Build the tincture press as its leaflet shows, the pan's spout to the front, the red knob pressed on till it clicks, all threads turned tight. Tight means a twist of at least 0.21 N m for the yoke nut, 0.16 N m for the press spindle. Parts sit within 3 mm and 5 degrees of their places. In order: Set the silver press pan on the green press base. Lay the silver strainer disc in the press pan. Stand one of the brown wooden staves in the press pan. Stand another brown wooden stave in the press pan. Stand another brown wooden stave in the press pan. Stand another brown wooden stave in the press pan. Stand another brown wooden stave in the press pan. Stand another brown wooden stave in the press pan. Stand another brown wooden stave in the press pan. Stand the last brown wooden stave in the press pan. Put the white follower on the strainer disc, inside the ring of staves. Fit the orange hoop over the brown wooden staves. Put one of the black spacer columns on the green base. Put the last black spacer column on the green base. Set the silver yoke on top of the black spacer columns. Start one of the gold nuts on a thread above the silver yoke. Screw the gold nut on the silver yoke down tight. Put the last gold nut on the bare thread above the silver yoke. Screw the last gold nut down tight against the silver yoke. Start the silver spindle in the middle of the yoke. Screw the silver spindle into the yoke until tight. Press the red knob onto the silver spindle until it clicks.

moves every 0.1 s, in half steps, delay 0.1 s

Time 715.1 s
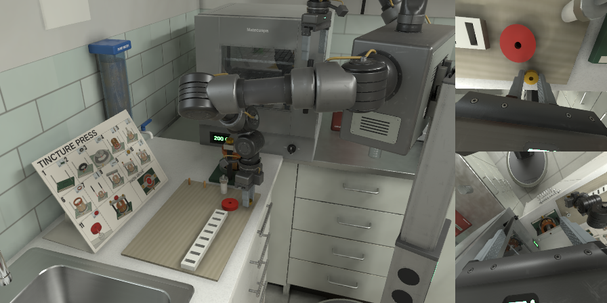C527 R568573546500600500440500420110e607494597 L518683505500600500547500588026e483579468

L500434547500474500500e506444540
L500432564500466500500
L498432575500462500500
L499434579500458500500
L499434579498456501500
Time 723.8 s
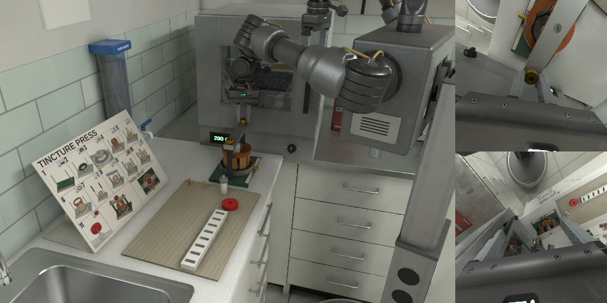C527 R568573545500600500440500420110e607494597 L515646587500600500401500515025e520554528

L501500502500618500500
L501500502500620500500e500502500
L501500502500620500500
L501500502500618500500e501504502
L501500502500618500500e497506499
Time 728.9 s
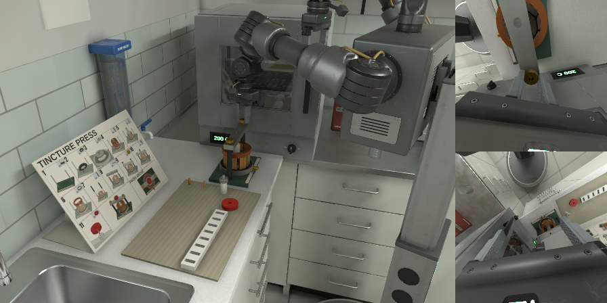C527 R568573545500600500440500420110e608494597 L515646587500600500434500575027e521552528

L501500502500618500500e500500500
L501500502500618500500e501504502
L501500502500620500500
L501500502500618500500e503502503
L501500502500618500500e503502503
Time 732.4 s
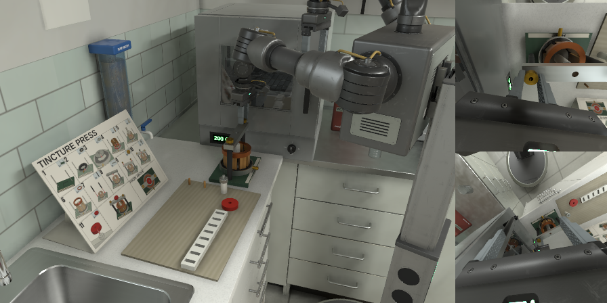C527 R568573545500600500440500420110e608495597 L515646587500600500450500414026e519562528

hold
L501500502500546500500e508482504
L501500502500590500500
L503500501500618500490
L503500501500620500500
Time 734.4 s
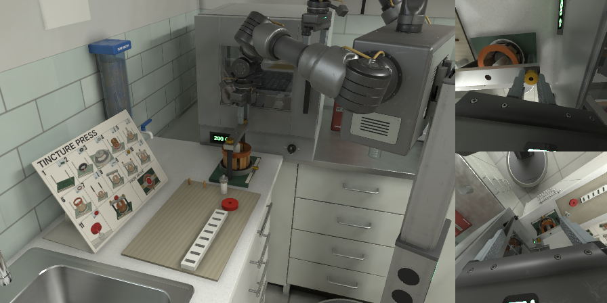C527 R568573546500600500440500420110e608495597 L515646587500600500565500576025e521553529

L501498502500524500510
L501498502500460500509
L501500502500412500500
L500500500500388500500
L499502498500380500500
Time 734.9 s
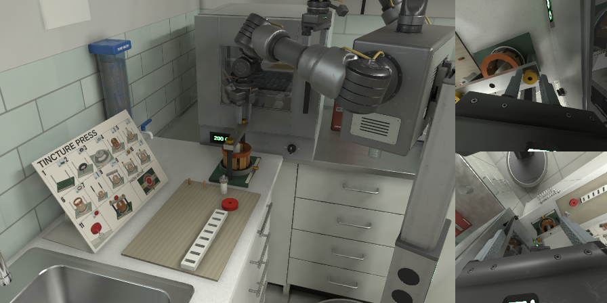C527 R568573546500600500440500420110e608495597 L516646587500600500569500573034e521555529

L499500498500380500500e496520499
L499500498500380500500e495512498
L500498500500382500500e500502500
L502500499500382500500e500500500
L502500499500382500500e500498500
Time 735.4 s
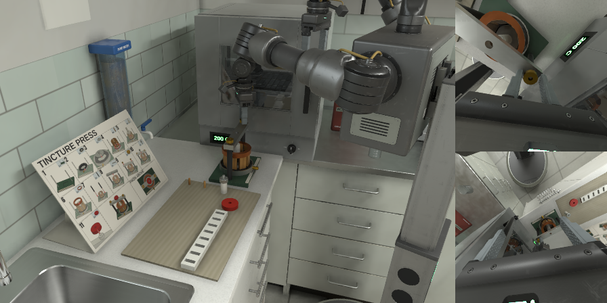C527 R568573546500600500440500420110e608495597 L515646587500600500474500597034e519559528

L500500500500380500500e500500500
L500500500500380500500e500502500
L500500500500380500500e500500500
L502500499500380500500e500500500
L500500500500382500500e500498500
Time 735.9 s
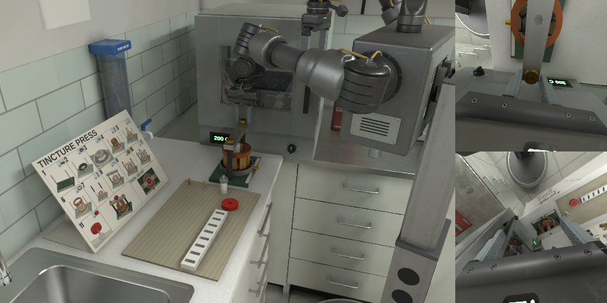C527 R568573546500600500440500420110e608495597 L516646587500600500404500529034e519559528

L500500500500382500500e497502499
L500500500500382500500e500500500
L500500500500380500500
L500500500500388500500
L501500497499426498500
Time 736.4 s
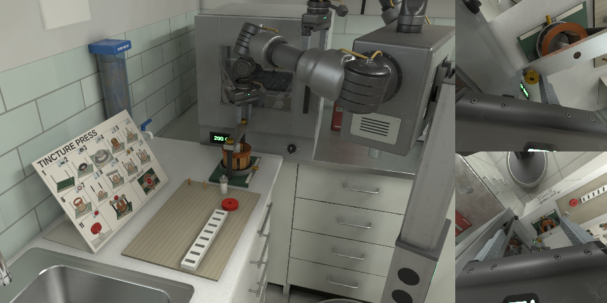C527 R568573546500600500440500420110e608495597 L516646587499600500424500435034e519560528

hold
L500500500500494500500
L500500500501500502483
hold
hold
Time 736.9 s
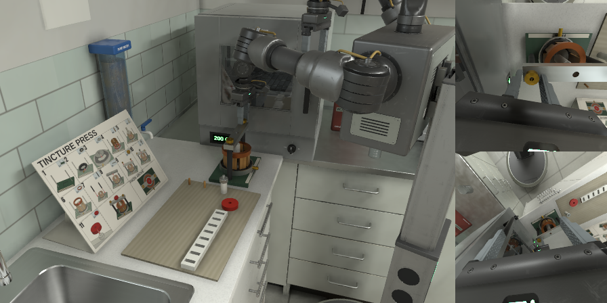C527 R568573546500600500440500420110e608495597 L516646587500600500450500413031e519562528

hold
hold
hold
L501498502502546499500e502486499
L501498502502590499500
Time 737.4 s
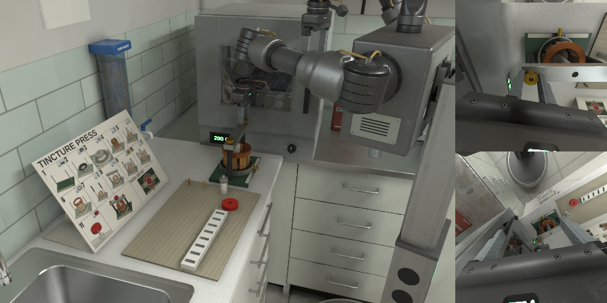C527 R568573546500600500440500420110e608495597 L516646587499600500449499414027e519562528

L501498502500618500500
L501498504500618500500e510472503
L501498504500620500500
L501498504500620500500
L501498504499620498500
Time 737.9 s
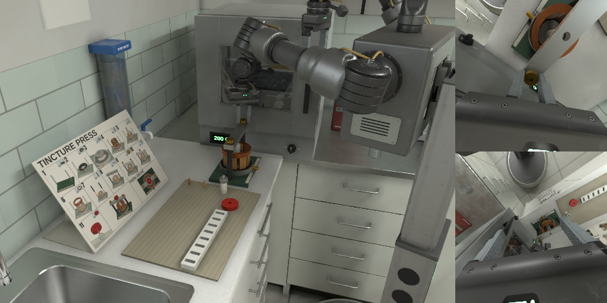C527 R568573545500600500440500420110e607495597 L515646586500600500400500494027e520556528

L501498504500618500500e508486504
L501498504500620500500
L501500504500620500500e499496498
L503498503500618500500e500500500
L503498503500618500500e497504499
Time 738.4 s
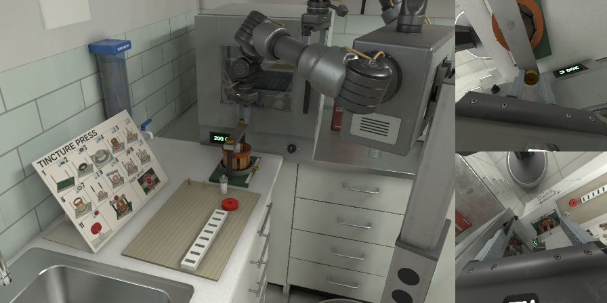C527 R568573545500600500440500420110e608495597 L515646587500600500442500582027e521552528

L503498503500620500500e501506502
L503498503500620500500
L503498501500620500500e503500503
L503498501500620500500e503500503
L503498501500618500500e501502502
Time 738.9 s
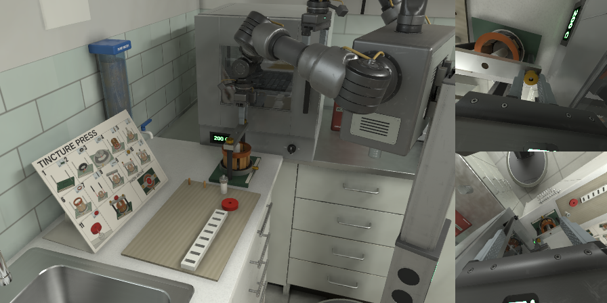C527 R568573545500600500440500420110e608495597 L515646587500600500539500592027e521553528

L503498501500612500500e503500503
L503498501500574500500
L503498501500524500510
L503498501500460500507
L503498501500412500500
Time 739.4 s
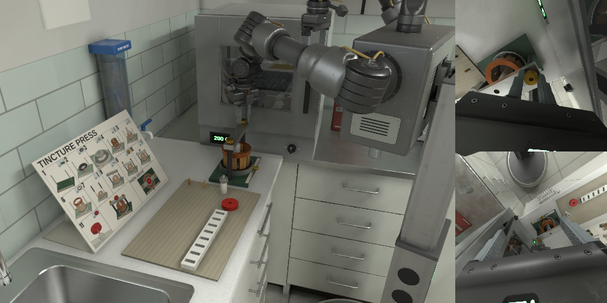C527 R568573546500600500440500420110e608495597 L516646587500600500580500560037e521553528

L500500500500386500500
L499502498500382500500
L497502499500382500500
L499500498499380498500e501516502
L500500500499380498500e500502500
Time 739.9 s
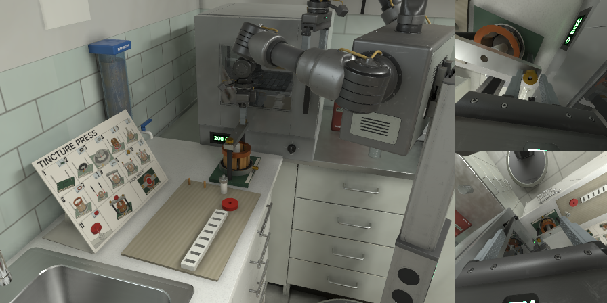C527 R568573546500600500440500420110e608495597 L515646587500600500505500600034e519559528

L502498499500382500500e505494502
L502500499498382501500e500498500
L500498500500380500500e500500500
L500502500500382500500e500504500
L500500500500380500500e500500500
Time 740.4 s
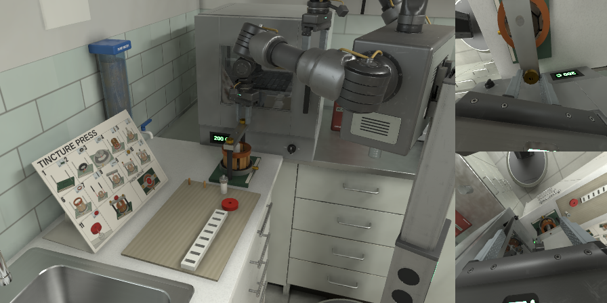C527 R568573546500600500440500420110e607495597 L516646587500600500418500557034e519559528

L500500500500382500500e500498500
L502500499500380500500e500500500
L502498499500382500500e500500500
L502500499500382500500e500500500
L499500498500382500500
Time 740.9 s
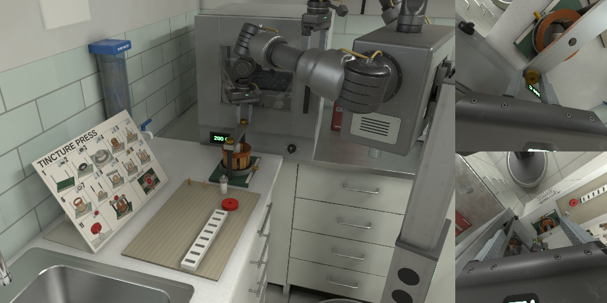C527 R568573546500600500440500420110e608495597 L516646587500600500408500460034e519559528

L499500498500388500500
L498500501500426500500
hold
hold
L502498499500500500484
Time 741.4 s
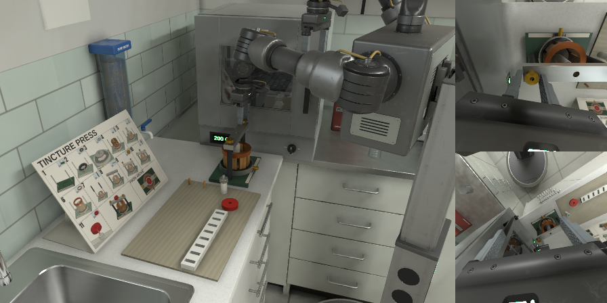C527 R568573546500600500440500420110e608495597 L515646587500600500450500414034e519562528

hold
hold
hold
L501500502
hold
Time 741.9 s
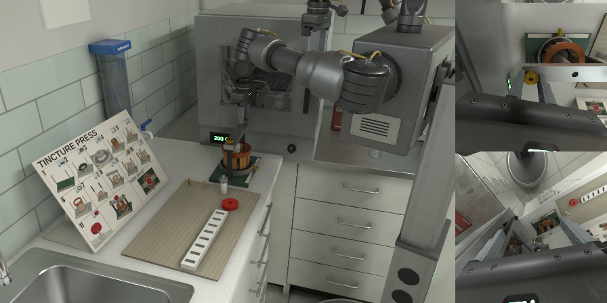C527 R568573545500600500440500420110e608495597 L516646587499600499450499413026e519562528

hold
hold
L501500502502546499500e499486498
L501500502502590499500
L501500502502616499500
L501500504500620500500e506468500
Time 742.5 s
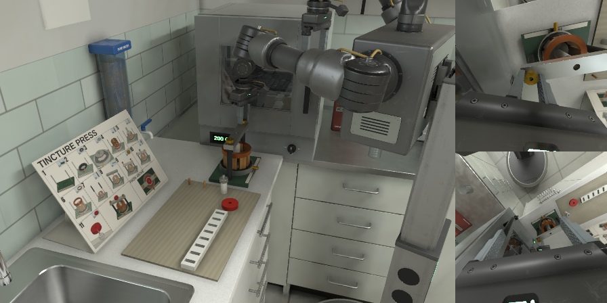C527 R568573545500600500440500420110e607494597 L516646587500600500428500430026e519560528

L501500504500620500500
L501500504500620500500
L501500504500620500500
L501500504500620500500e502490499
L501500504500618500500
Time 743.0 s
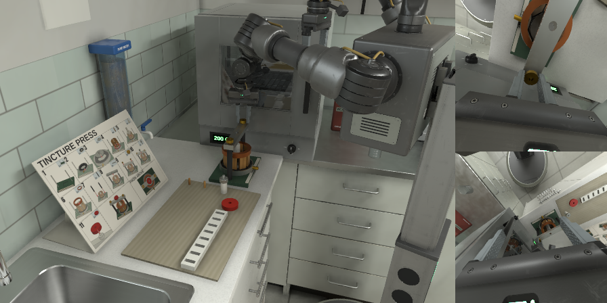C527 R568573545500600500440500420110e608495597 L515646586500600500403500525026e521553528

L501500504500620500500e500502500
L501500504500620500500e500502500
L503500501500618500500e497504499
L503500501500618500500e500500500
L503500501500618500500e500502500
